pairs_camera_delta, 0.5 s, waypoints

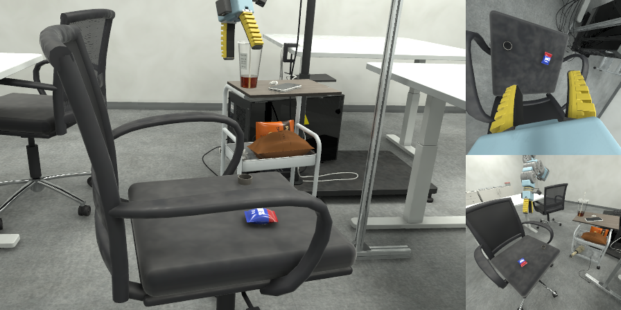R 24 -251 1073, 17 98 3, 66 -9 -75, 80. Base. Camera 1012, 4 -94 -34

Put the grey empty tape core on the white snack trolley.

position x=+5 y=-13 z=+28 rotation rx=+11.0 ry=+10.9 rz=-12.0 grip=-6 | base forward=+0 left=+0 turn_left=+0.0
